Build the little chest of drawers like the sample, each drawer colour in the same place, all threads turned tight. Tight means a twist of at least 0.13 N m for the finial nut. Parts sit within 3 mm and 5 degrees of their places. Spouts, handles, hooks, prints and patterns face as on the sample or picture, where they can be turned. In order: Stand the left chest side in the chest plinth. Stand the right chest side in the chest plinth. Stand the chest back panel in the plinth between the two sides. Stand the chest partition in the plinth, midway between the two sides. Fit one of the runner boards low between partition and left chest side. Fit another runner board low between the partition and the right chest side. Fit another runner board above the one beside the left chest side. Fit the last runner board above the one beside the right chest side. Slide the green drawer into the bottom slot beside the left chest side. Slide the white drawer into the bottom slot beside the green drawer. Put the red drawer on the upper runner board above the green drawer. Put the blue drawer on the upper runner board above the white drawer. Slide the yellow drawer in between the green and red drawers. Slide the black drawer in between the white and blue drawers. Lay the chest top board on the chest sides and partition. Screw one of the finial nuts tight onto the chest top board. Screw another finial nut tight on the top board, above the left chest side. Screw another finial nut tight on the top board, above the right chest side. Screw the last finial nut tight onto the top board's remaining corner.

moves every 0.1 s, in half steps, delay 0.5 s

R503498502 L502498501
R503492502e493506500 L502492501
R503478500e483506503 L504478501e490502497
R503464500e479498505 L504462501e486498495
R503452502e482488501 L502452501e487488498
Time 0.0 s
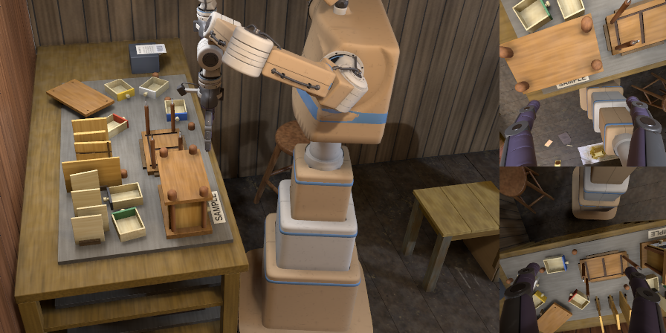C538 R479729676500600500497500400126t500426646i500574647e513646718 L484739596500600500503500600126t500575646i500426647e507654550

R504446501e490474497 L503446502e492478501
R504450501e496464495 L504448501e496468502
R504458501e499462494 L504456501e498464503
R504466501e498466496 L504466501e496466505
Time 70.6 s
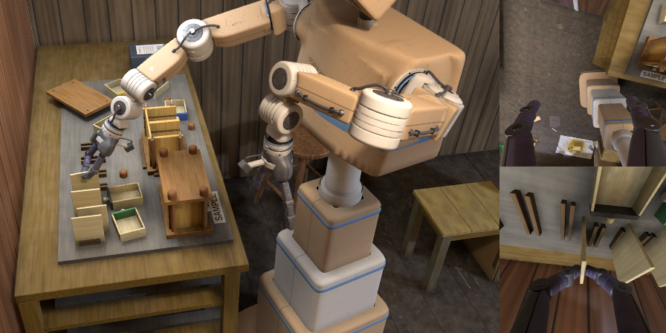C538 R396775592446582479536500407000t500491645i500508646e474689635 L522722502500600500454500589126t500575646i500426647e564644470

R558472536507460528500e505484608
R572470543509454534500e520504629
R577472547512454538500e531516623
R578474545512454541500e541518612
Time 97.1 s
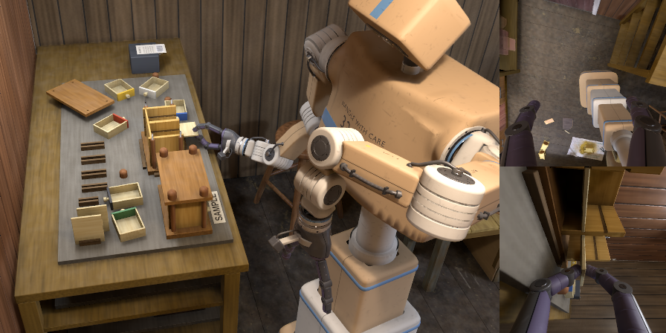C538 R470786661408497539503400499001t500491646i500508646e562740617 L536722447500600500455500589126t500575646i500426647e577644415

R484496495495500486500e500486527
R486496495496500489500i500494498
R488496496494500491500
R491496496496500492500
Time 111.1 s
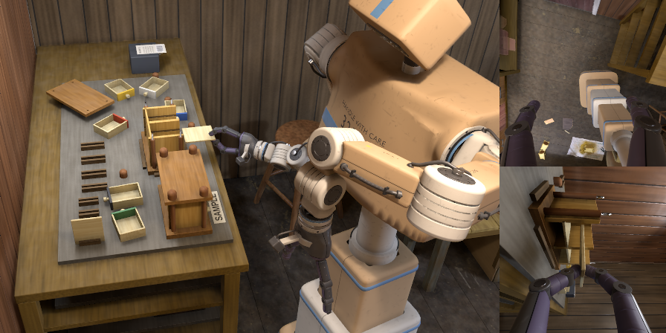C538 R485776643408496538504400499000t500491645i500507646e586735612 L536722447500600500455500589126t500575646i500426647e577644415

hold
hold
R488498499
R475498494
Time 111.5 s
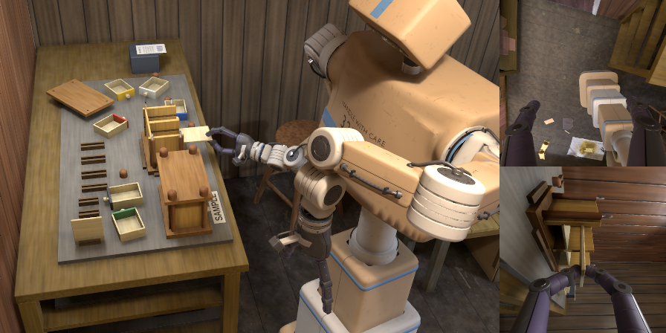C538 R483776642408496539504400499000t500491645i500507646e584736611 L536722447500600500455500589126t500575646i500426647e577644415

R466496492
R462496492
R460498490
R461498489
R464496491
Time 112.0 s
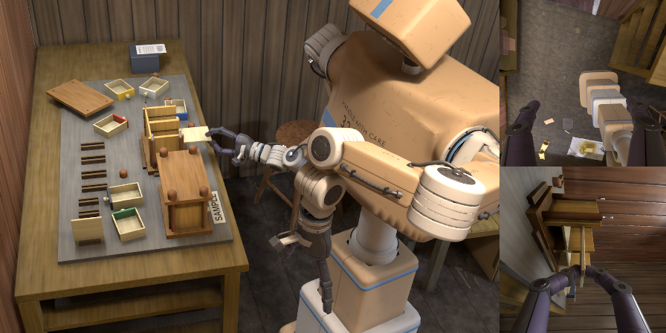C538 R481777642408496539504400499000t500491645i500507646e583737611 L536722447500600500455500589126t500575646i500426647e577644415

R466496492
R469498492
R472498491
R478498493
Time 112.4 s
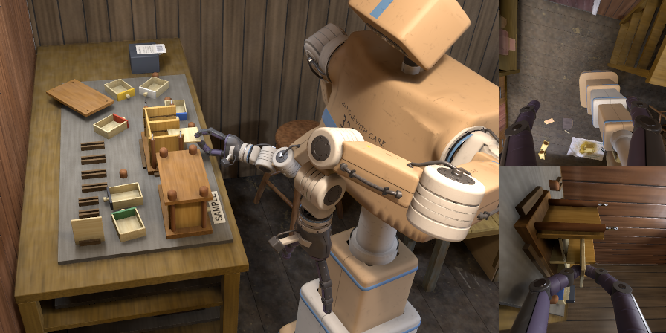C538 R473777640408496539504400499000t500491645i500507646e577739610 L536722447500600500455500589126t500575646i500426647e577644415

R482498497
R491498498
hold
hold
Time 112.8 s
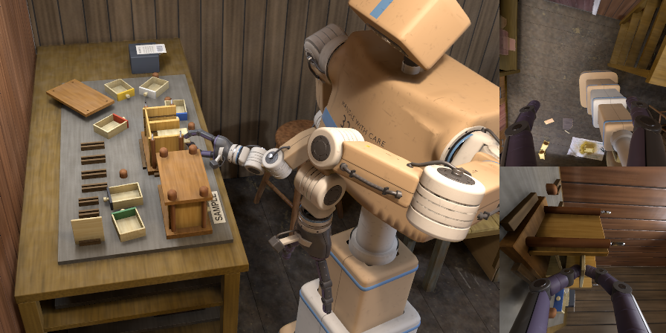C538 R465776638408496539504400499000t500491645i500507646e571741609 L536722447500600500455500589126t500575646i500426647e577644415

hold
Rt500507497i500489495
Rt500499500i500499500
Rt500498500i500502500
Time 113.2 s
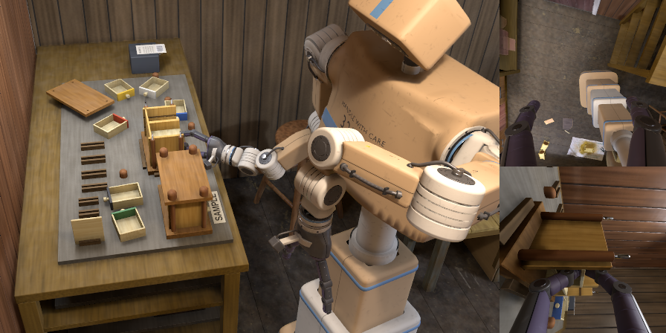C538 R461777637408496539504400499000t500491645i500507646e567741608 L536722447500600500455500589126t500575646i500426647e577644415

Rt500496500i500504500
Rt500494500i500506500
Ri500507500
Ri500505500
Ri500502500
Rt500499501
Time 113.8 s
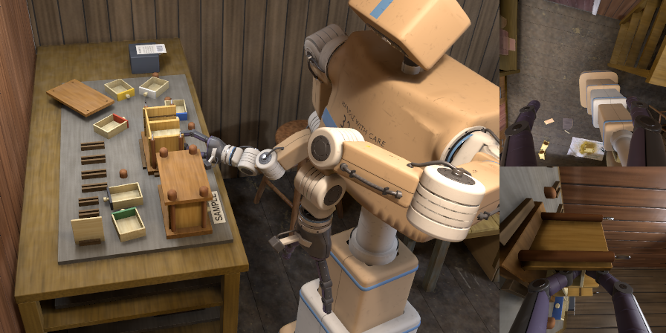C538 R461777637408496539504400499004t500489645i500510647e567741608 L536722447500600500455500589126t500575646i500426647e577644415

hold
R510496503
R524496505
R537490507
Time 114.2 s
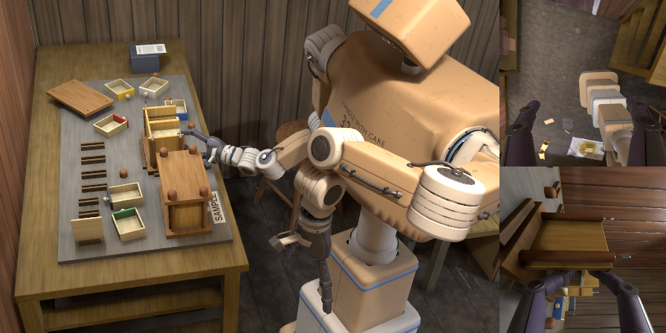C538 R461777637408496539504400499016t500484645i500516646e567741608 L536722447500600500455500589126t500575646i500426647e577644415

R547478510504500498500e545484526
R544468510508498493500
R531464508512496487500
R520456507518494479500
R510438503527490470500
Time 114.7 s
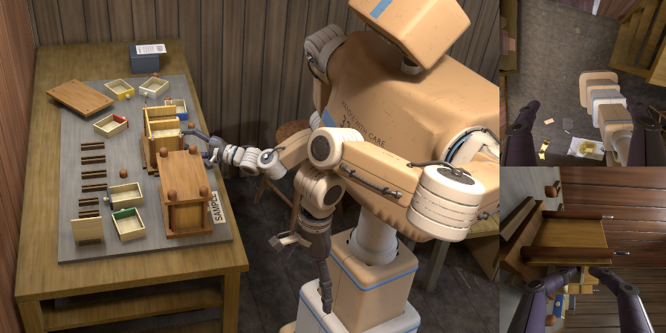C538 R463777638408496539504400499016t500483646i500516646e569741609 L536722447500600500455500589126t500575646i500426647e577644415

R502432497531488465500
R494436488534484463500
R481446471536480462500
R470456456538476458500
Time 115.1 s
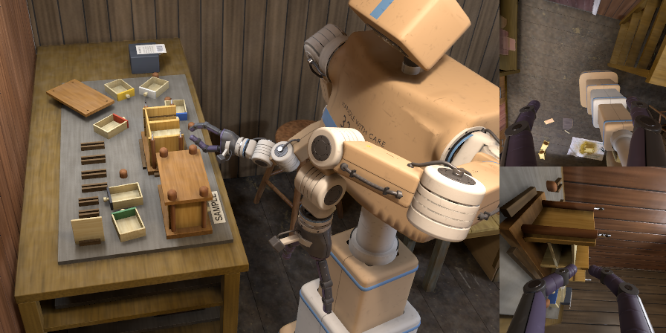C538 R471771640407500537498400494016t500483646i500516646e580736616 L536722447500600500455500589126t500575646i500426647e577644415

R463468443542472456500
R459476435542468459500
R454482431540464460500
R453486428536464462500
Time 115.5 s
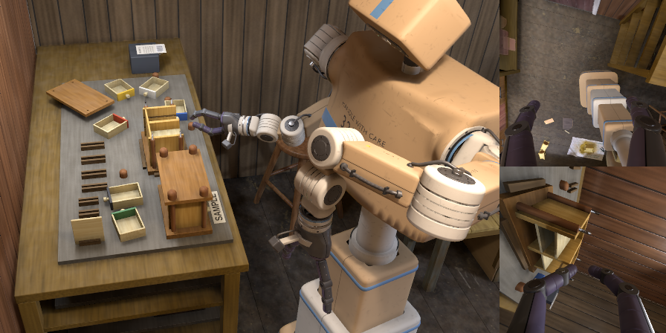C538 R471759639406516530475408471016t500483646i500516646e586726631 L536722447500600500455500589126t500575646i500426647e577644415

R457490434532466467500
R464494441527468473500e384436549
R468496446524470478500e380426538
R466500442521468478500e377444511
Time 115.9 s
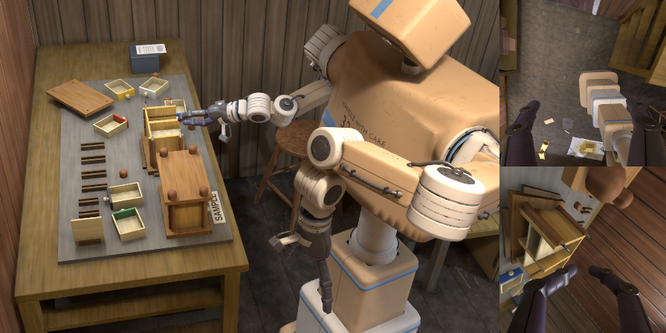C538 R463752627410538520459432439016t500483646i500516646e576721641 L536722447500600500455500589126t500575646i500426647e577644415

R464504441519468477500e381474477
R459506438521468475500e385502450
R451508429521466475500e391522425
R445512420519464477500
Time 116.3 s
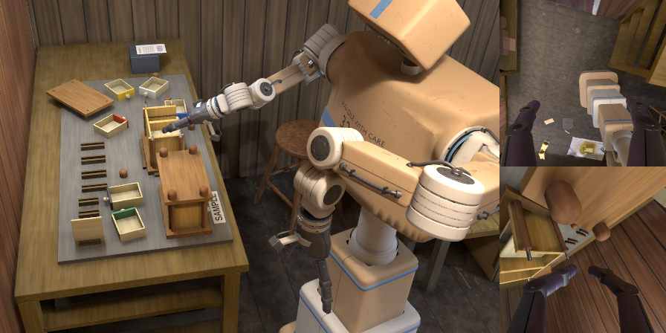C538 R453751612417556509464460415016t500483646i500516646e553713651 L536722447500600500455500589126t500575646i500426647e577644415

R442514410517464480500
R443514406513468485500
R440516403511472488500
R440520403509476492500
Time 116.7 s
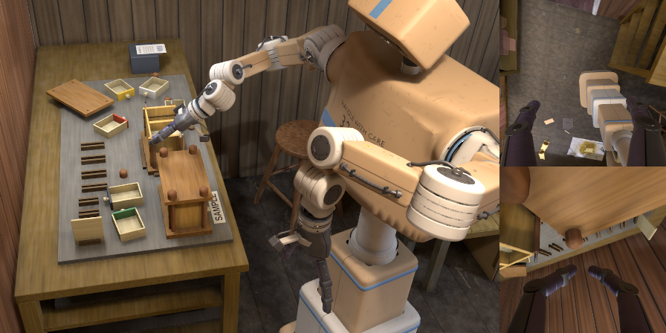C538 R444752599425567501481480404016t500483646i500516646e528707648 L536722447500600500455500589126t500575646i500426647e577644415

R438526402506480492500
R440528403504486495500
R443528408503490500500
R448528419502494501500
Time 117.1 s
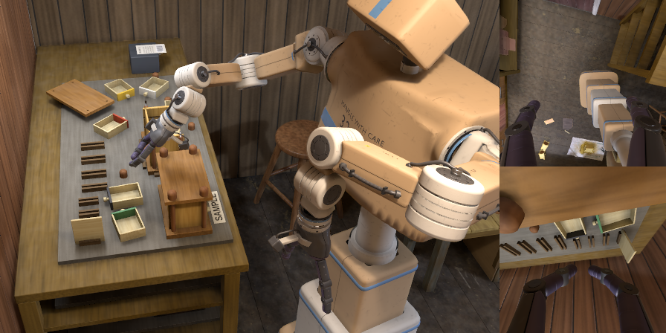C538 R431756581437577493504494400016t500483646i500516646e510712629 L536722447500600500455500589126t500575646i500426647e577644415

R462520440
R477510463
R492502484499500502500
hold
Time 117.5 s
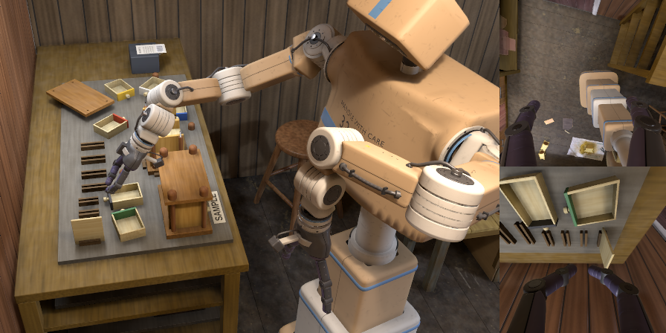C538 R418763560444582489518499402016t500483646i500516646e498711608 L536722447500600500455500589126t500575646i500426647e577643415

hold
hold
hold
R504496501
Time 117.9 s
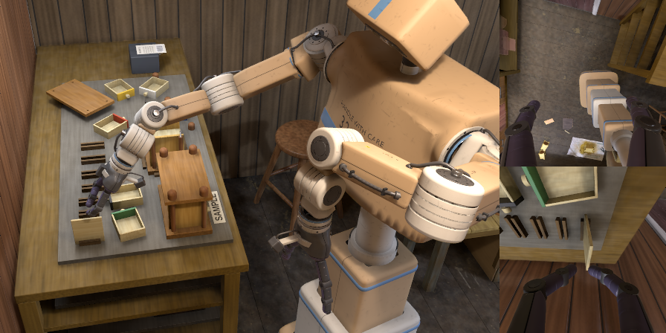C538 R408768546445582488521500402016t500483646i500516646e494706591 L536722447500600500455500589126t500575646i500426647e577643415

hold
hold
R506502495508500503500
R507508488515500503500
R503514485513500502500
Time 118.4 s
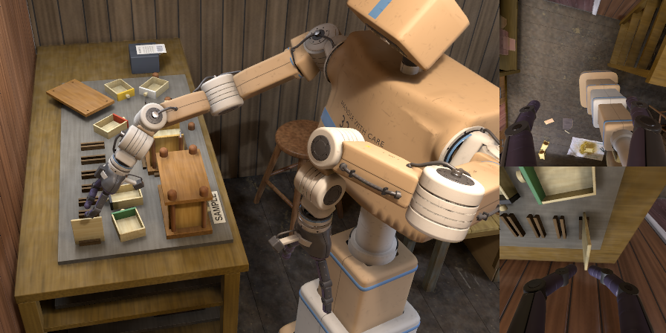C538 R408769546444582488521500402016t500483646i500516646e493706590 L536722447500600500455500589126t500575646i500426647e577643415

R502520491509500502500
R501522496
R502520501
R502510504
hold
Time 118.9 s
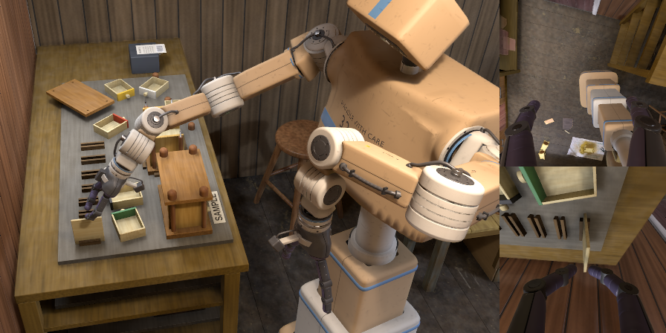C538 R408770545443582492521505402016t500483646i500516646e494706588 L536722447500600500455500589126t500575646i500426647e577643415

R504496501
hold
hold
hold
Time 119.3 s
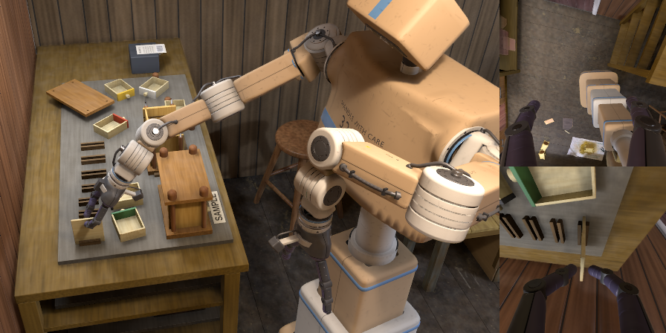C538 R407775543443582495521509403016t500483646i500516646e494706582 L536722447500600500455500589126t500575646i500426647e577643415

hold
R506494502
R508494503
hold
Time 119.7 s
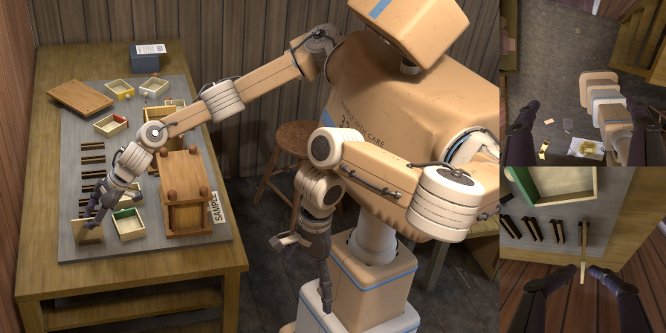C538 R407776543443582495521509403016t500483646i500516646e494705581 L536722447500600500455500589126t500575646i500426647e577643415

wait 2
Rt500506500i500495500
hold
Rt500506500
Rt500506500i500495500
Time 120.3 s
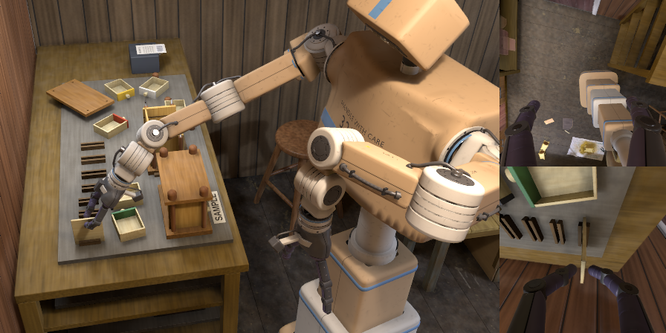C538 R407776544443582495521509403016t500483646i500516646e494706582 L536722447500600500455500589126t500575646i500426647e577643415

Rt500506500i500495500
Rt500503500i500495500
Rt500504498i500495498
Rt500509495i500486493
Rt500515491i500479488
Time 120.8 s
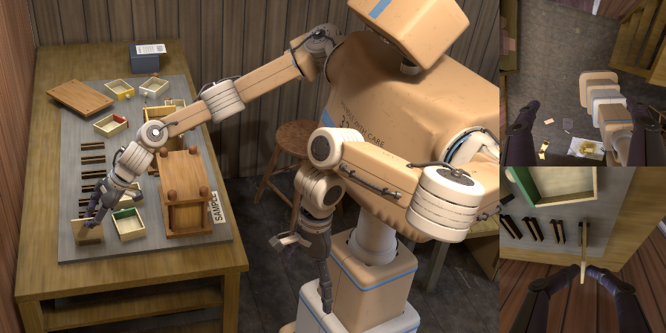C538 R407776544443582495521509403006t500489646i500512646e494706582 L536722447500600500455500589126t500575646i500426647e577643415

Rt500515492i500479488
R504484501t500516492i500478489
R506468502
R506450502498504503500
R506434502495512506500t500515493
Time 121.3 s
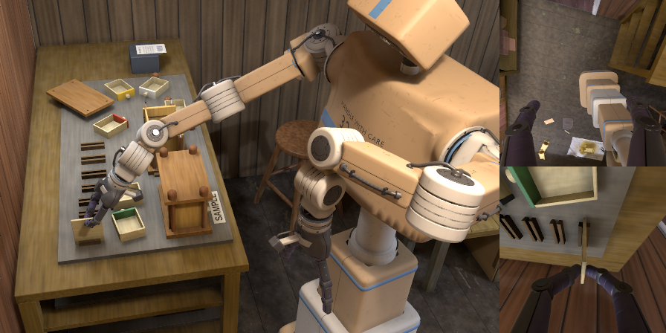C538 R407776544443582495521509403001t500492646i500509647e494706582 L536722447500600500455500589126t500575646i500426647e577643415

R507424510492522511500
R508418526485532517500
R510422544480540520500
R510432564476542522500
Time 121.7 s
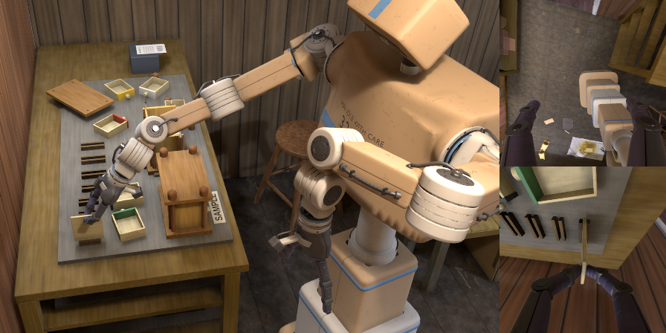C538 R407772544442582495521509403000t500493646i500509646e494705583 L536722447500600500455500589126t500575646i500426647e577643415

R512448581475542524500
R514464589474540525500
R513476594475536524500
R512482598475532524500
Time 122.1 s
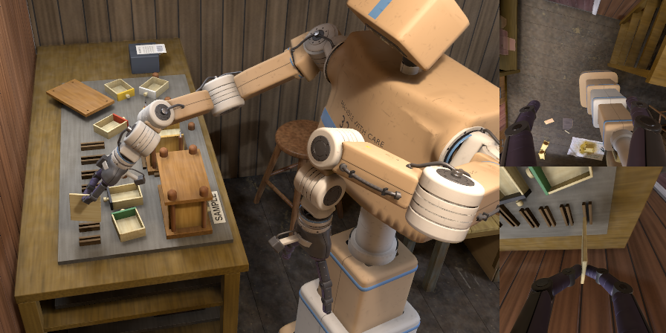C538 R408755548434575500502502400000t500493646i500509646e494707592 L536722447500600500455500589126t500575646i500426647e577643415

R514488602475530527500
R516494603477528525500
R517498602475526524500
R518498600474524525500
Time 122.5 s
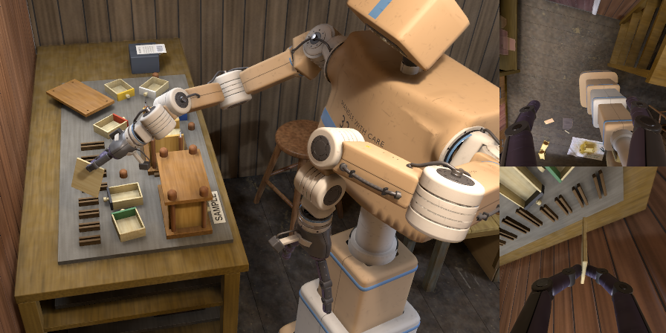C538 R410745565423563509473480406000t500493646i500509646e499712608 L536722447500600500455500589126t500575646i500426647e577643415

R522498601474524528500
R526498599474524528500
R533496597471522529500
R538496593470522530500
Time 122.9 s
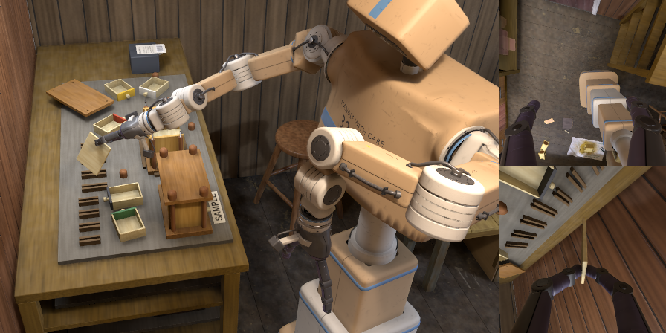C538 R412744588415551516459457419000t500493646i500509646e507710627 L536722447500600500455500589126t500575646i500426647e577644415

R547496592472520531500
R554498589471520533500
R564498582471518533500
R574498572471516533500
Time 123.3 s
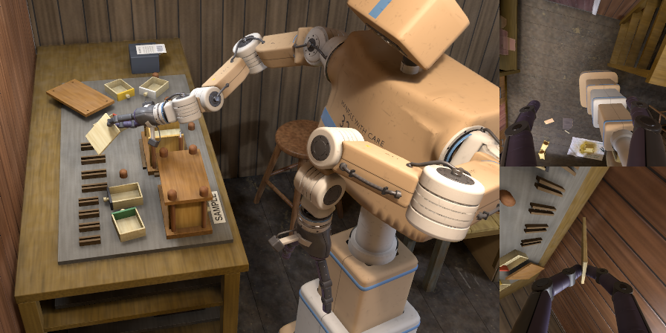C538 R417744610410537522457434438000t500493646i500509646e514702641 L536722447500600500455500589126t500575646i500426647e577644415

R583498563471514533500
R590502554472512531500e557542507
R594502552474512528500e593556512
R599500558477510528500e616552511
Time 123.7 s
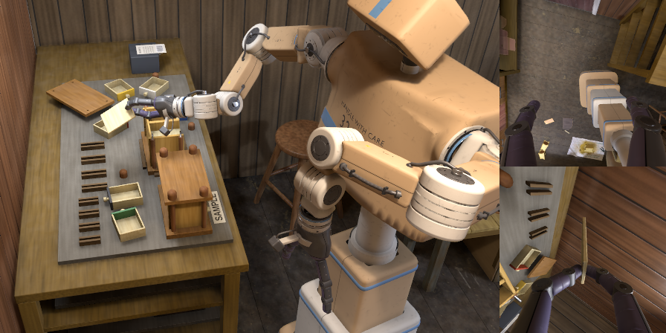C538 R427744630407522528468414461000t500493646i500509646e521698649 L536722447500600500455500589126t500575646i500426647e577644415

R604496564481508526500e619532511
R604496564487506521500e617516507
R601500562492504514500e613506501
R602504560494504508500e614496497
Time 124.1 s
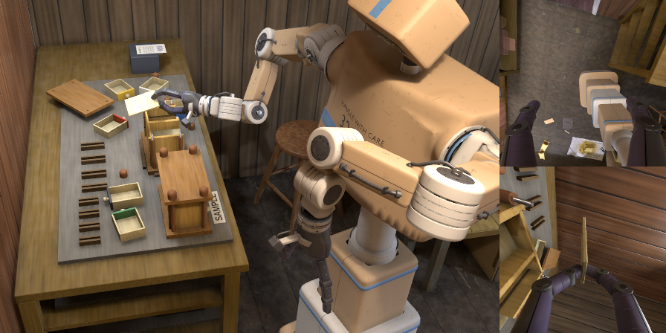C538 R445744643406509532486402484000t500493646i500509646e530701652 L536722447500600500455500589126t500575646i500426647e577644415

R596514556e608500485
R580530547500500503500e591514470
R556554532e564540453
R536580519e532564444
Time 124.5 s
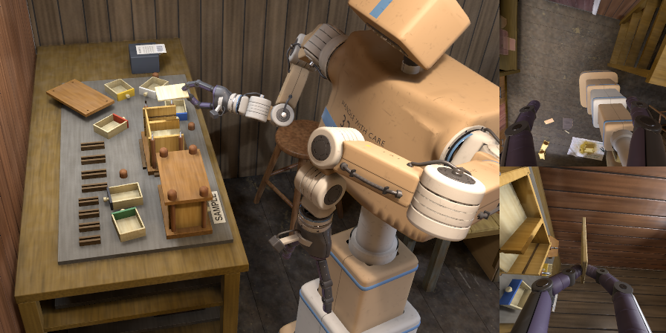C538 R467744656407498536501400497000t500493646i500509646e554707655 L536722447500600500455500589126t500575646i500426647e577644415

R516592509500502500500
R503592502
R494574498
R489550494
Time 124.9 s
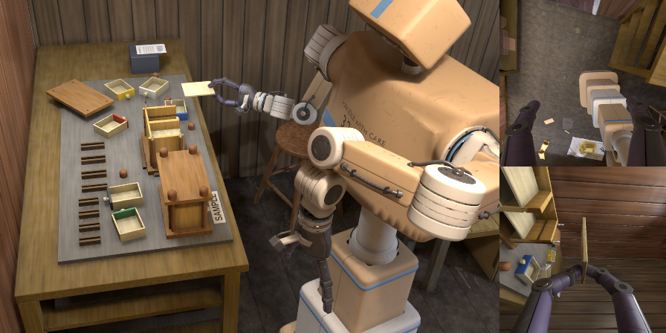C538 R485749668407496537503400499000t500493646i500509646e577707652 L536722447500600500455500589126t500575646i500426647e577644415

R484526495
R475516494
R476508495
R490500497
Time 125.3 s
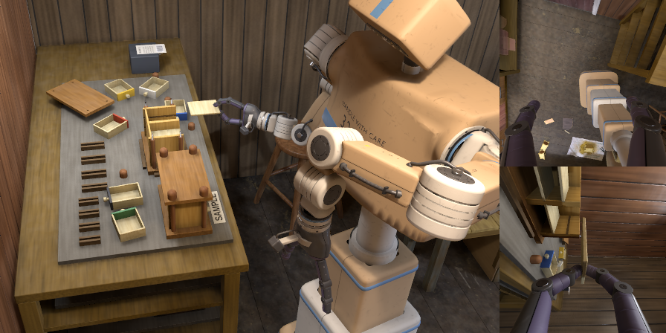C538 R487769669407496537504400499000t500493646i500509646e578723639 L536722447500600500455500589126t500575646i500426647e577644415

hold
R503496500
Ri500477488
hold
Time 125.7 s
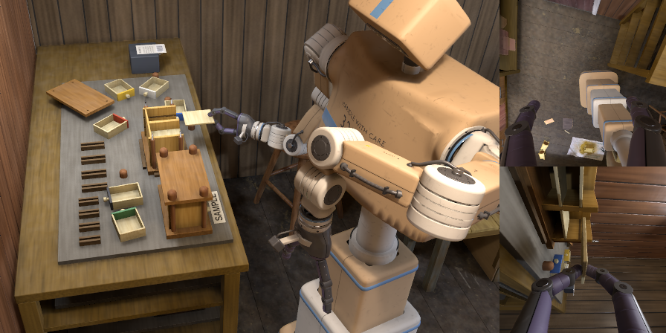C538 R483776668407496537504400499000t500493646i500509646e572730632 L536722447500600500455500589126t500575646i500426647e577644415

hold
R500498497
hold
R501498498
hold
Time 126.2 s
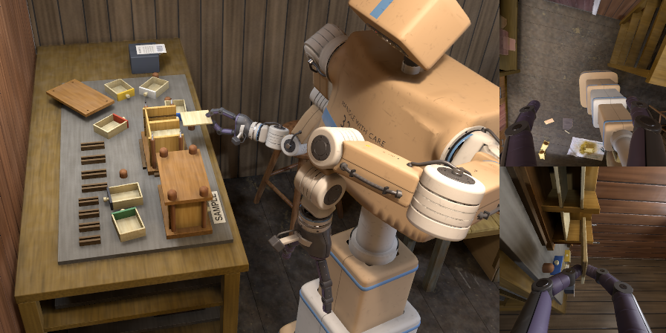C538 R482776668407496538503400499000t500493646i500509646e571731632 L536722447500600500455500589126t500575646i500426647e577644415

hold
R497500498
R492502497
R491502496499498502500
R491498496
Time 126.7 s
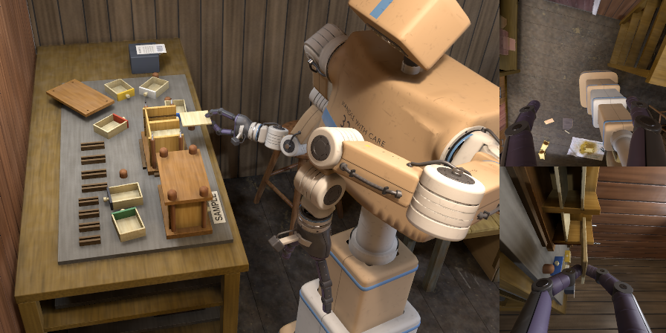C538 R481776668407496538503400499000t500493646i500509646e571731632 L536722447500600500455500589126t500575646i500426647e577644415

R492498497500500500500
R494496498
hold
R501496498
hold
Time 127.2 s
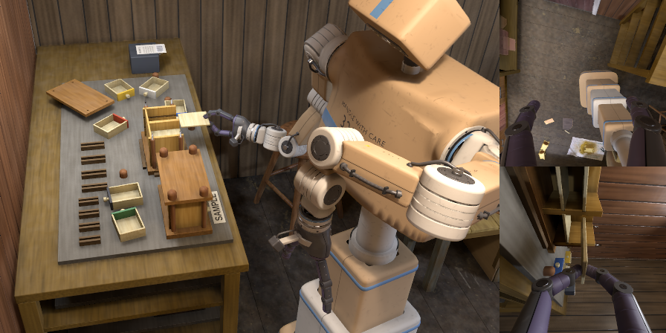C538 R479777667407496537504400499000t500493646i500509646e569732630 L536722447500600500455500589126t500575646i500426647e577644415

hold
R488496496
R475496494
R466498489
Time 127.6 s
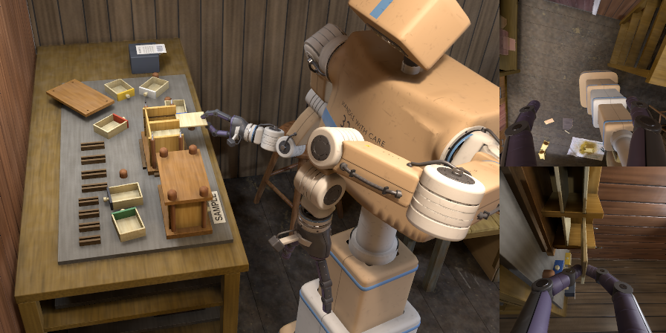C538 R478777667407496537504400499000t500493646i500509646e568732630 L536722447500600500455500589126t500575646i500426647e577644415

R464498488
R461496489
R461496489
R464496491
R464496491
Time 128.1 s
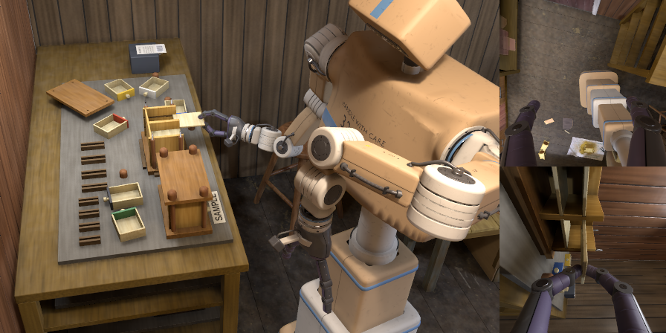C538 R475777666407496537504400499000t500493646i500509646e566733630 L536722447500600500455500589126t500575646i500426647e577644415

R469496492
R473496493
R479498492
R485496494
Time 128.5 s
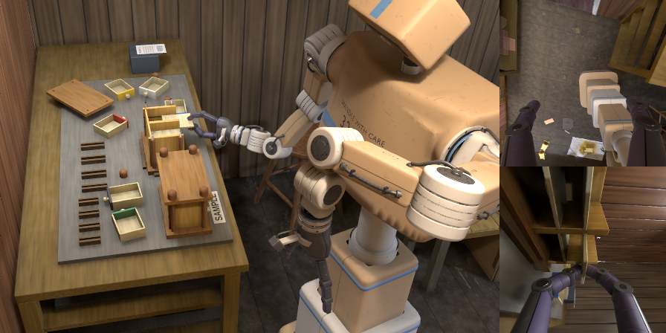C538 R466777664407496537504400499000t500493646i500509646e560734628 L536722447500600500455500589126t500575646i500426647e577644415

R492496497
hold
hold
hold
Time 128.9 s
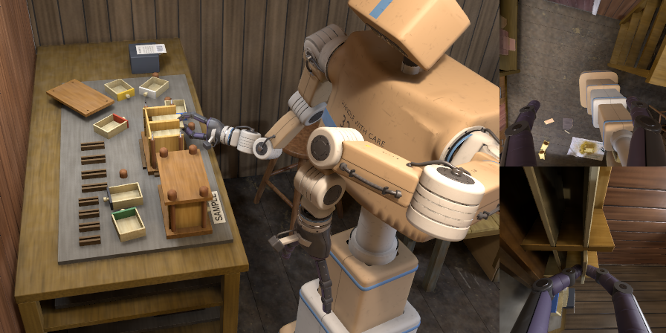C538 R458777662407496537504400499000t500493646i500509646e555735627 L536722447500600500455500589126t500575646i500426647e577644415

Rt500507497i500488495
Rt500499500i500499500
Rt500498500i500502500
Rt500496500i500504500
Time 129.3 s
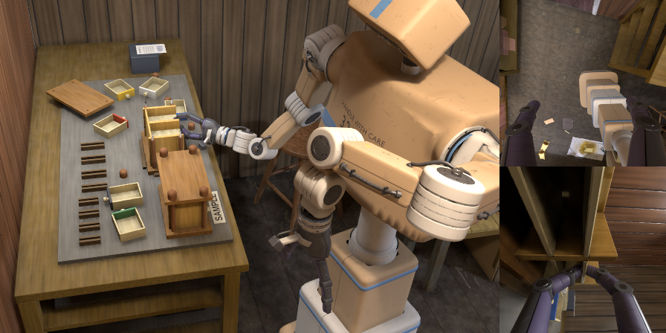C538 R456777662407496537504400499000t500493646i500509646e553736626 L536722447500600500455500589126t500575646i500426647e577644415

Rt500490499i500509499
Rt500490500i500510500
Rt500493500i500506500
Rt500498500i500502500
hold
Ri500499500
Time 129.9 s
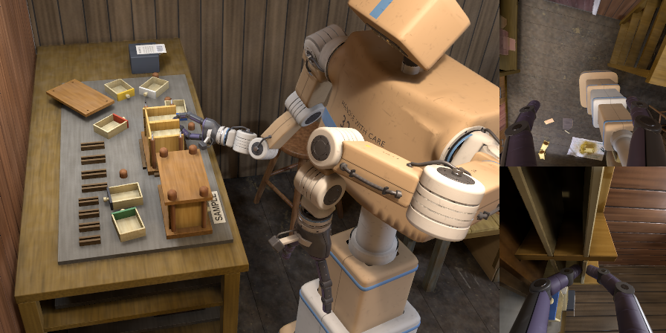C538 R456777662407496537504400499006t500489646i500512647e553735626 L536722447500600500455500589126t500575646i500426647e577644415

R510496500
R523496502
R538490506
R547478510502500497500
R544468510508500493500e542466551
R532464507517500487500
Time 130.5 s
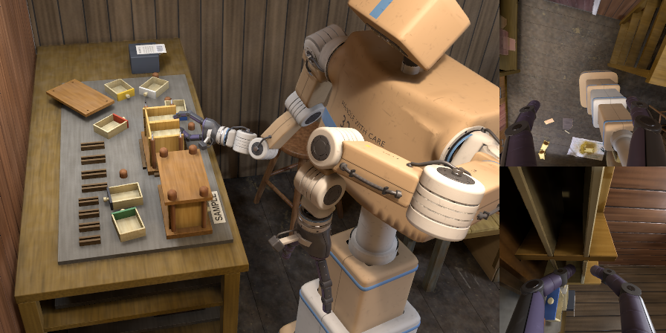C538 R456777662407496537504400499021t500481646i500519646e553735626 L536722447500600500455500589126t500575646i500426647e577644415

R519456504526498482500
R512444501533498475500
R500440493538496468500
R485448479541494465500
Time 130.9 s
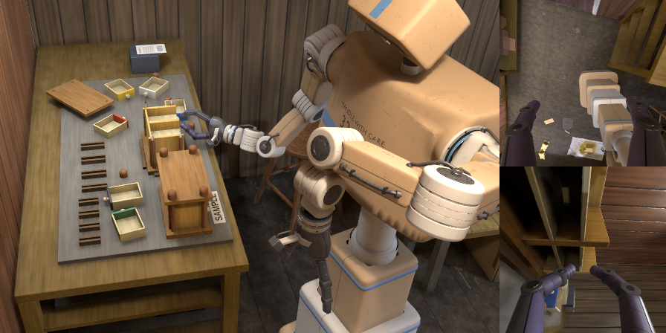C538 R463775663407497537502400499021t500481646i500518646e560733630 L536722447500600500455500589126t500575646i500426647e577644415

R471458466547490463500
R457468451552486459500
R450478443552484459500
R443482438554482458500e429468515
